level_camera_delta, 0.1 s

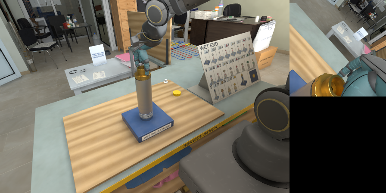R -24 222 503, 1 100 -2, -50 2 86, 30, tips 13 10 105, 13 69 105, 6 36 61. Base. Camera 1273, -4 56 83, 100 7 0

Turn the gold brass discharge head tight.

R500497503501444501501t500500500i500500500m500500500 B500500500
